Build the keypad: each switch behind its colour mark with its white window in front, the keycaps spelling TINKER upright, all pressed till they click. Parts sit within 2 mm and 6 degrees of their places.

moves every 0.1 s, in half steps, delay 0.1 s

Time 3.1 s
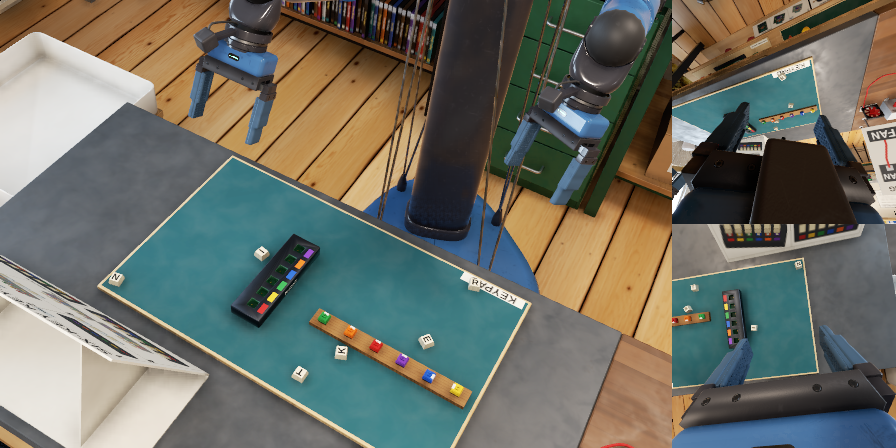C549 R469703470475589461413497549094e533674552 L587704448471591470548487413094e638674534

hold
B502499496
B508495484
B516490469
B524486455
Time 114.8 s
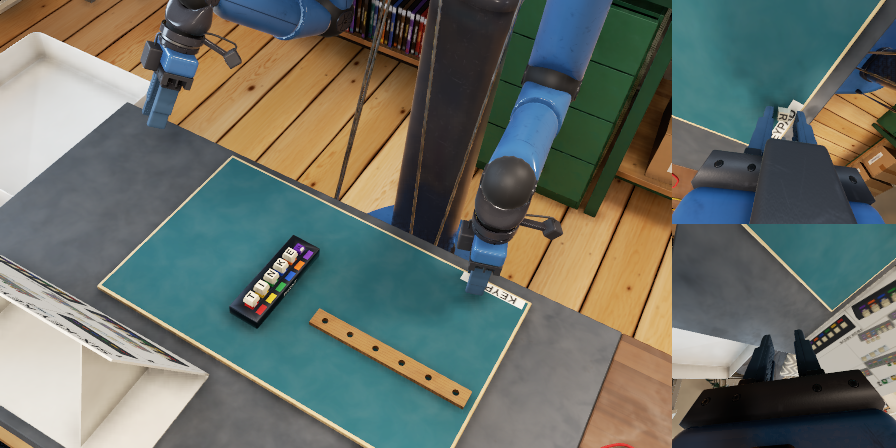C549 R438715486465588467536480409030e509704553 L572751435500600500521500598030e604703508

L500510500
hold
hold
L500498500500500500470
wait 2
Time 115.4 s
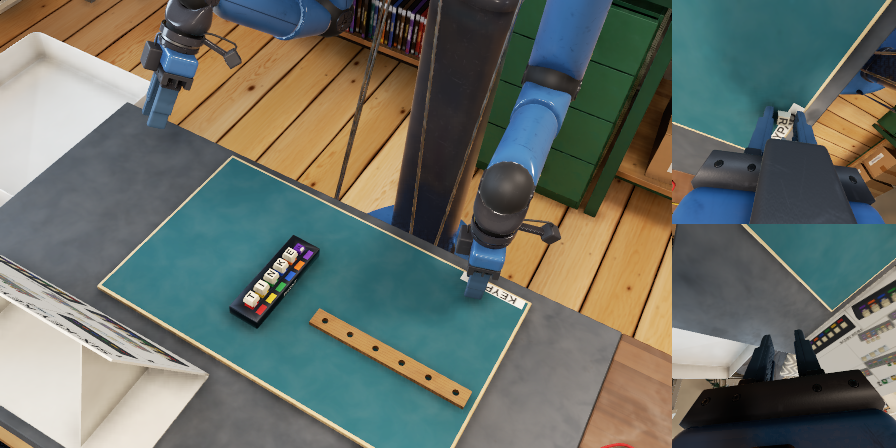C549 R438715486465588467536480409030e509704553 L572752435500600500521500598030e605703508

L500500500
hold
hold
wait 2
L500480500
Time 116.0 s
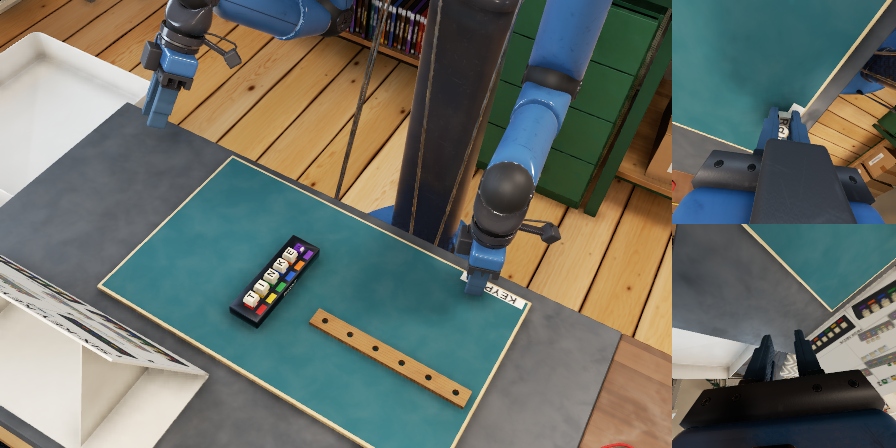C549 R438715486465588467536480409030e509704553 L572753435500600500521500598017e605703508

L498458499497498501500
L492438502487496506500
L478426505478492513500
L451432508469484524500
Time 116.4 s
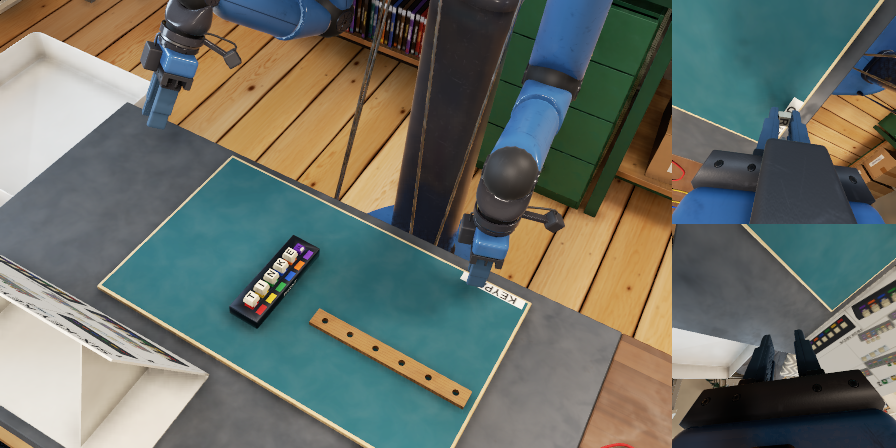C549 R438715486465588467536480409030e509704553 L572744435498600495520505598017e605702509

L423450512465474535500
L399474516473464545500
L382492518489456549500
L373500517507452546500
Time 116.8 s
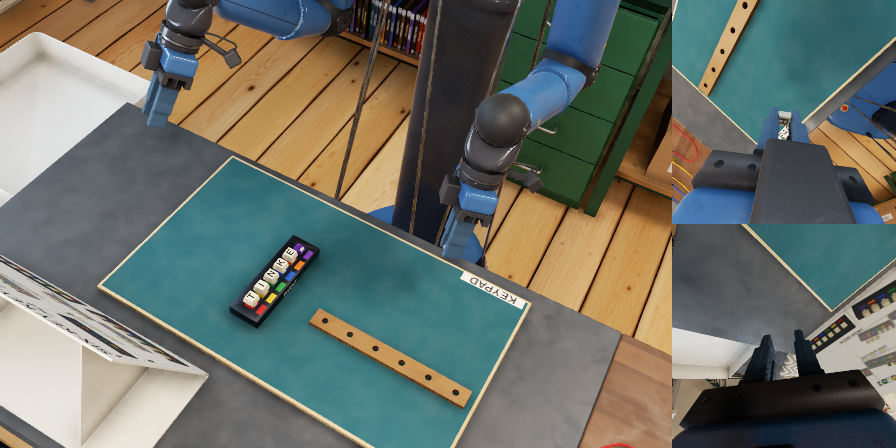C549 R438715486465588467536480409030e509704553 L556733438479593471496529596017e615700517

L370500518522450537500
L370500518538446523500
L372502519549444508500
L376502519553440490500
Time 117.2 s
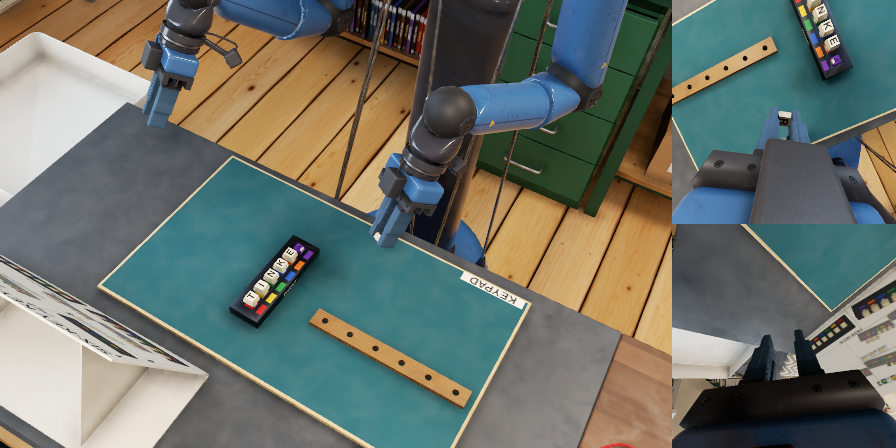C549 R439715486465588467536480409030e509704553 L529733442466590473454510588017e610703504

L385502517552440475500
L409508515541452471500
L438518509528466473500
L468526506515480483500
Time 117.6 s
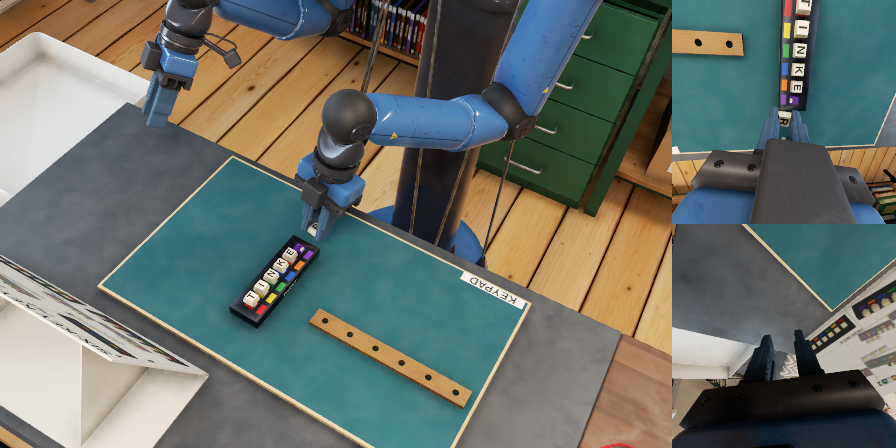C549 R438715486465588467536480409030e509704553 L505735446487599496421492561017e579701485

L489526503506492494500
L500524500
L503518499
L500510500
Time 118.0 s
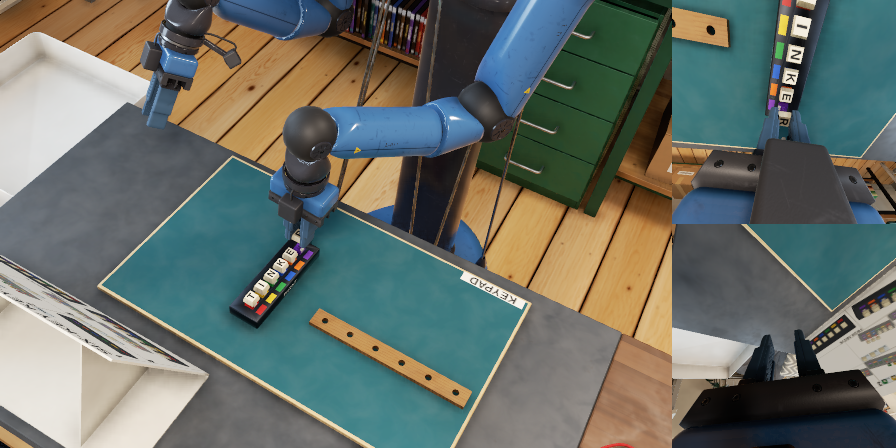C549 R438715486465588467537480409030e509704553 L500740447496600503415495553017e572699481

hold
hold
hold
L500506500
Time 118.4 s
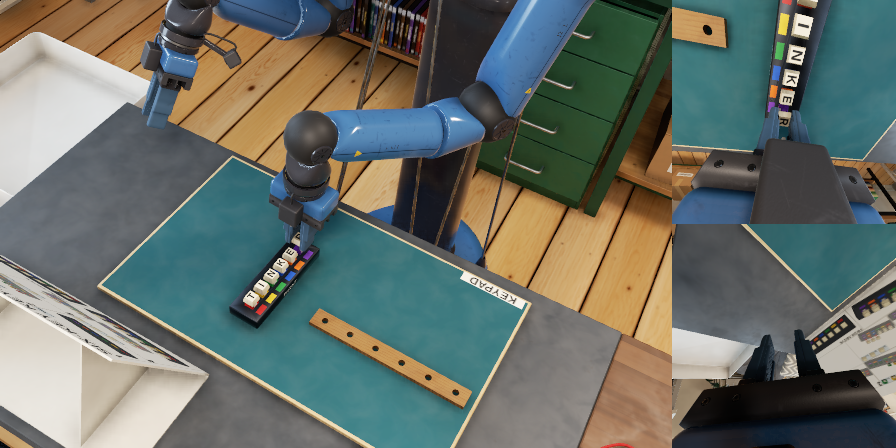C549 R438715486465588467536480409030e509704553 L500742447495600503415495553017e572699482

L501514498
L501516498
L500512500
L500512500
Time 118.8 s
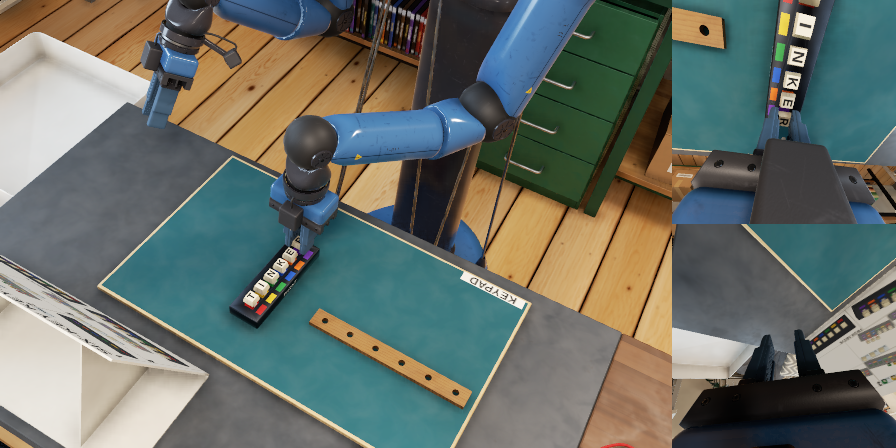C549 R438715486465588467537480409030e509704553 L500744447495600503415495553017e573699482

L500514500
L500516500
hold
L500506500
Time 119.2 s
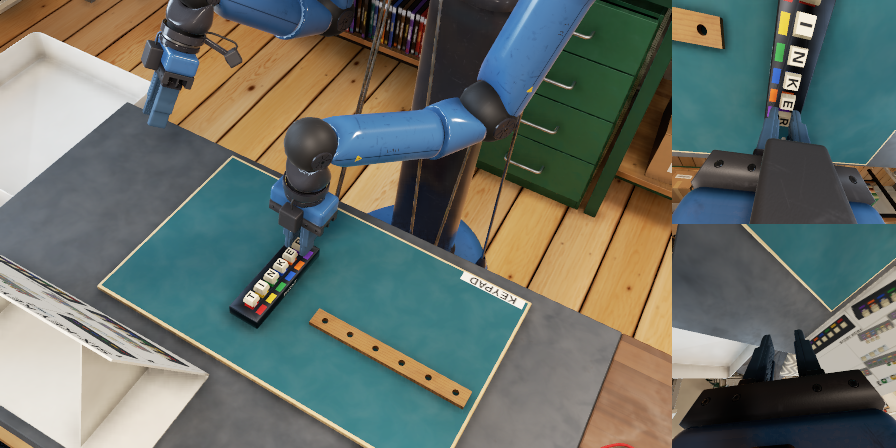C549 R439715486465588467537480409030e509704553 L500745447495600502415495553017e573699482

L500498500
L500494500
hold
L500492500
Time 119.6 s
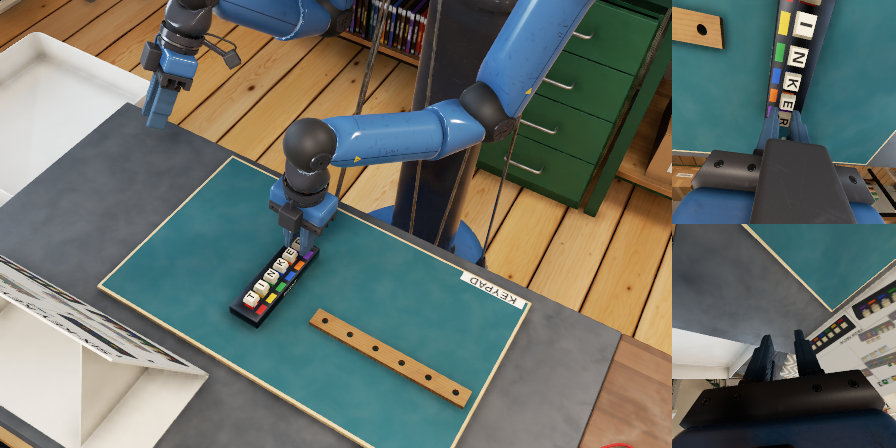C549 R438715486465588467536480409030e509704553 L500745447496600503415495553017e573699482

hold
hold
hold
L500500500
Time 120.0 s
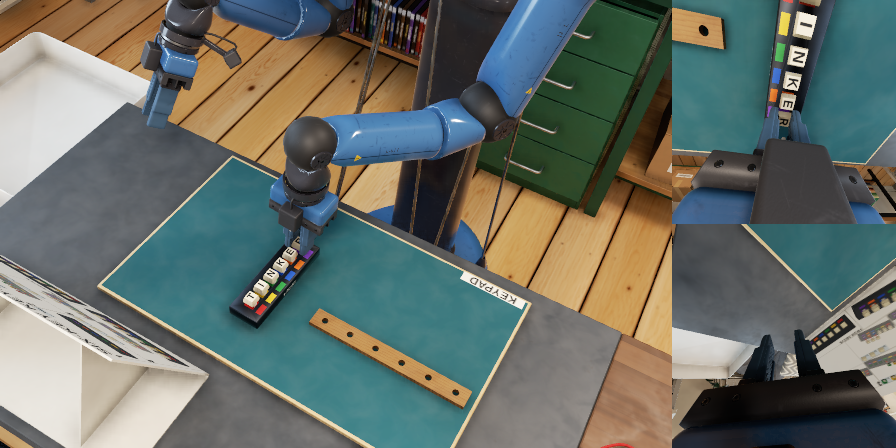C549 R438715486465588467537480409030e509704553 L500744446496600502415495553017e573699482

L500504500500500500513
L500504500
hold
hold
